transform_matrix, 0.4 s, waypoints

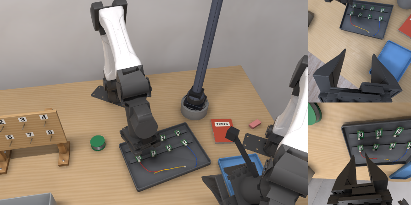R 277 -100 64, 14 15 -98, -81 59 -3, 30. L 323 156 151, -14 -59 -80, -79 56 -27, 75. Camera 732 169 795, -64 -29 -71, -41 91 0
right matrix: -0.569 -0.809 0.143 0.277 -0.796 0.586 0.150 -0.100 -0.206 -0.029 -0.978 0.064; gripper: 0.030
left matrix: -0.604 -0.785 -0.137 0.323 -0.588 0.555 -0.588 0.156 0.537 -0.275 -0.797 0.151; gripper: 0.075

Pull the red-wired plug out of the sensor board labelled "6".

right matrix: -0.550 -0.825 0.130 0.274 -0.800 0.566 0.201 -0.098 -0.240 0.007 -0.971 0.020
